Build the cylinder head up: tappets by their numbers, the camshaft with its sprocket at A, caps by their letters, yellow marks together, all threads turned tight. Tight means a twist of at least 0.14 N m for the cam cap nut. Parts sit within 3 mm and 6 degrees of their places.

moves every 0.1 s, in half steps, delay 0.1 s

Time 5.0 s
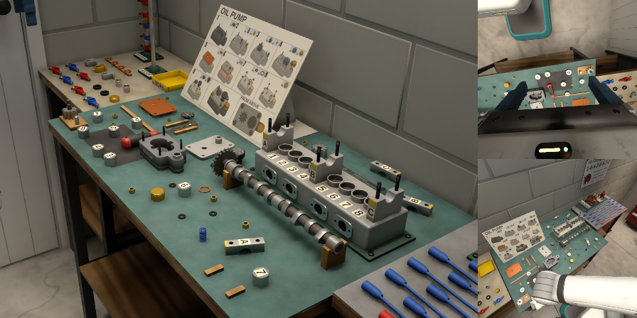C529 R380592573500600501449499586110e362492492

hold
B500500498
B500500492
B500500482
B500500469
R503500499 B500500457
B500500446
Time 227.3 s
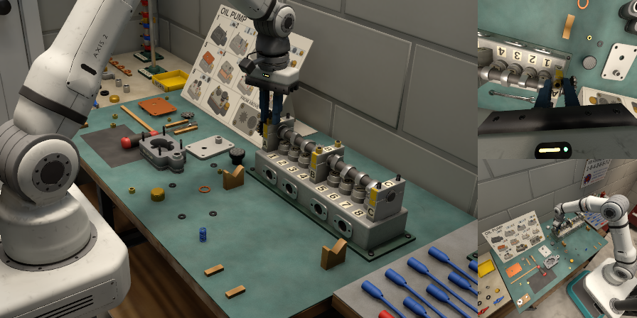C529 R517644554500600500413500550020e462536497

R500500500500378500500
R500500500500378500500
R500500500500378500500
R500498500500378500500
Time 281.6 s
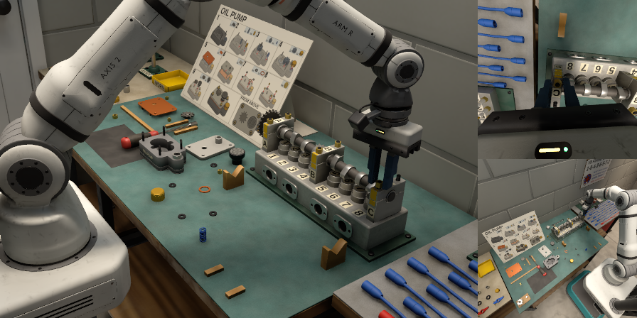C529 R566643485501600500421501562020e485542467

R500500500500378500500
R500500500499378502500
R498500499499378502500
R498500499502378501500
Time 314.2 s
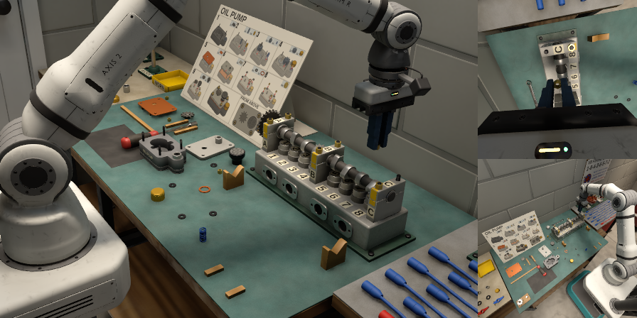C529 R569631499499600501416500446012e485542473

R524526479500486500500
R505520496
hold
hold
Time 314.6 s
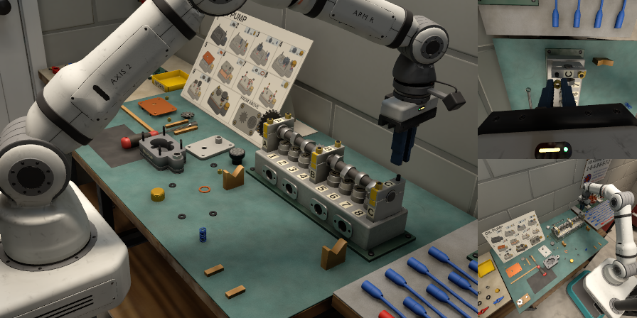C529 R576635493499600501424500435012e491548471

hold
hold
R500500500
R503504499
R506514496
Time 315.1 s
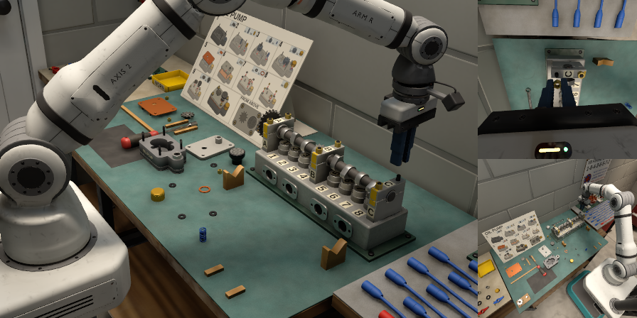C529 R576635493500600501424500435012e490548471

R506522496
R504524497
R501522498
R498518499
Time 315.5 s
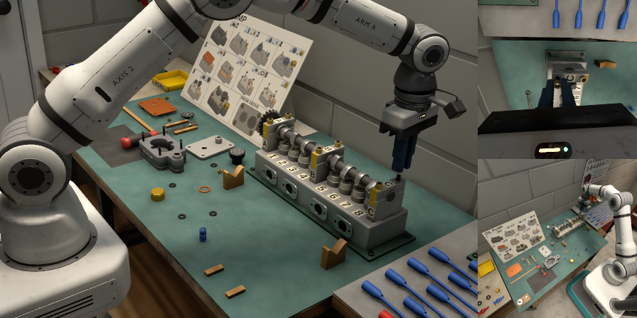C529 R577639492499600501424500435012e492549471

R500514500
R500512500
R500510500501524498500
R500504500501568498500
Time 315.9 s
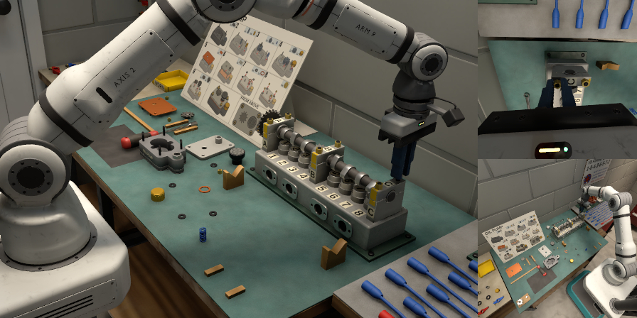C529 R577643492500600501424500435012e493550471

R500504500500602500500
R500504500499614502500
R499504502500616500500
R499504502500616500500
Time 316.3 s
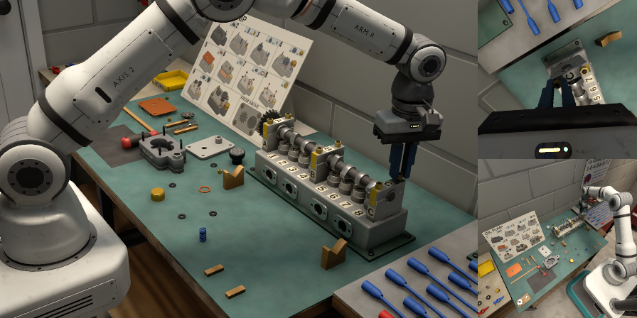C529 R577643492500600501401500490012e493550471

R499504502500616500500
R499504502500616500500
R499502502500616500500
R499502502502618501500
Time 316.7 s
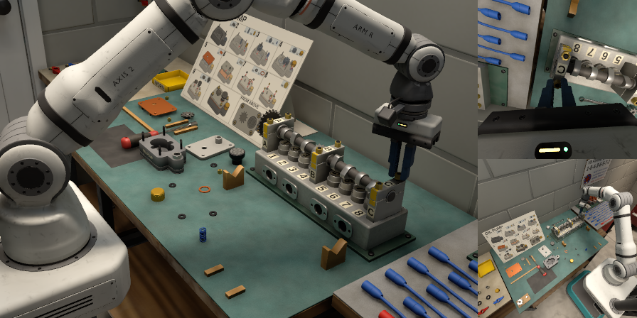C529 R577643492501600501418500558012e492549471

R501502503502618501500
R501502503500616500500
R501502503500616500500
R502502501500616500500
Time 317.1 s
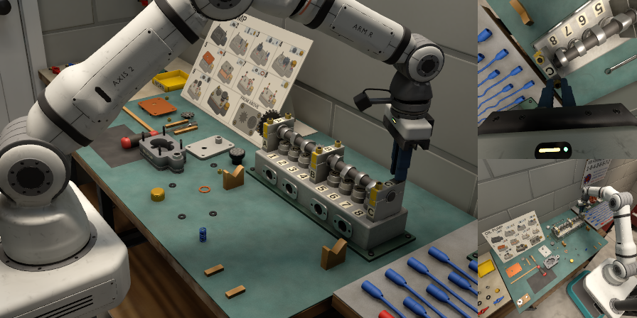C529 R576643492501600501498499600012e492549471

R502502501500616500500
R502502501500616500500
R502502501500618500500
R502502501500618500500
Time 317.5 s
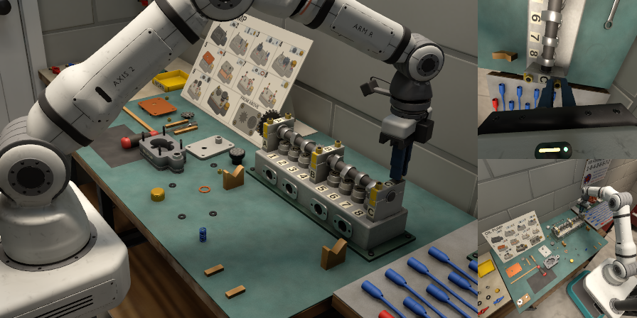C529 R576643493501600500572499570012e492550471

R502500501500616500500
R502500501500616500500
R502500501500616500500
R503500499500616500500
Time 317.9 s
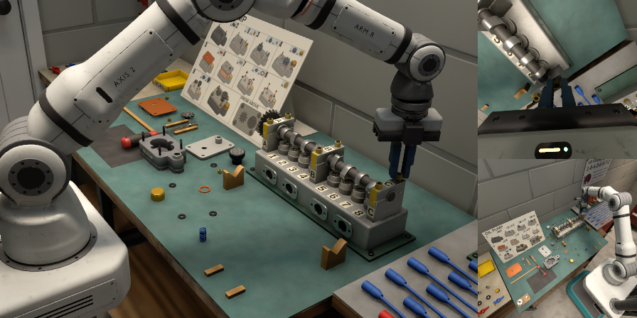C529 R577643493500600500600500494012e493550472

R503500499500616500500
R501500498500614500500
R501500498500590500500
R500500500500548500500
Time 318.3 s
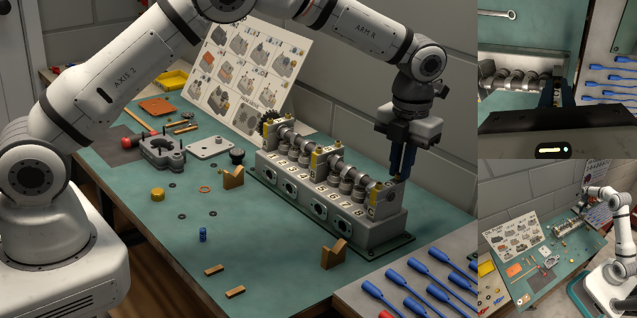C529 R577643493500600500563501423012e493551471

hold
hold
hold
R500500500500498500510
R500500500500500500508
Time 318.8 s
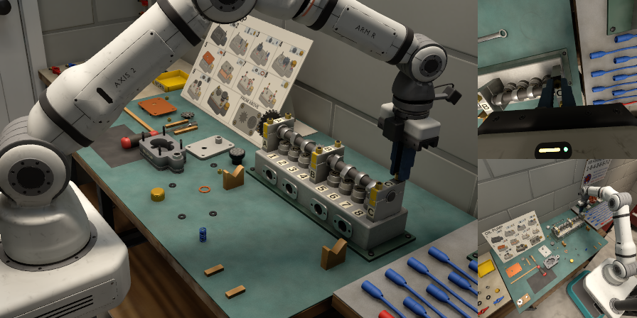C529 R577643493500600501546501411012e493551471

hold
hold
R500500500500472500500
R500500500500426500500
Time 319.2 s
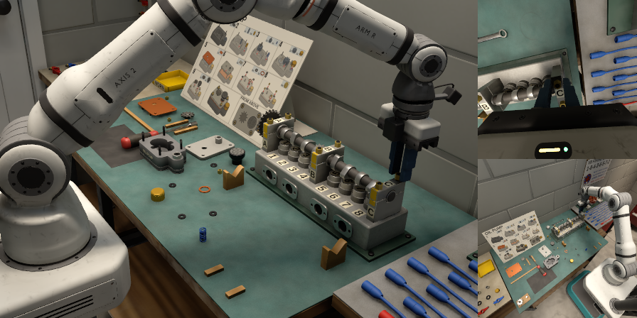C529 R577643493500600501546501411020e493551471

R500500500502392501500
R500500500502380501500
R498500499500378500500
R498500499500378500500
